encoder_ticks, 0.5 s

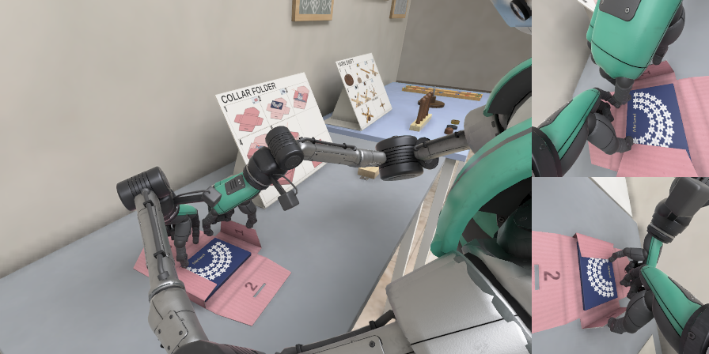R joints 59 18 -62 102 30 -78 11, 517 45 881, 22 -22 -95, 65 76 -2, 47, tips 11 4 123, 15 89 124, 6 44 74, -10 40 66, -21 39 60. L joints 54 30 -42 81 68 -74 -27, 570 113 842, -9 2 -100, -53 85 6, 41, tips 14 -10 123, 15 -89 124, 7 -43 74, -10 -40 66, -21 -39 60. Torso joints 236. Base. Camera 134 457 1289, 51 -73 -46, -81 -58 1
2721,2254,1344,3206,2388,1158,2176,47,11,4,123,15,89,124,6,44,74,-10,40,66,-21,39,60,2667,2392,1570,2972,2819,1204,1741,41,14,-10,123,15,-89,124,7,-43,74,-10,-40,66,-21,-39,60,236,0,0,2048

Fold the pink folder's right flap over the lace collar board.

2623,2316,1361,3289,2337,1400,2165,46,11,5,123,15,89,124,6,44,75,-10,40,66,-21,39,60,2658,2394,1573,2971,2823,1215,1732,42,14,-9,124,15,-89,124,6,-43,74,-10,-41,66,-21,-39,60,235,0,0,2048
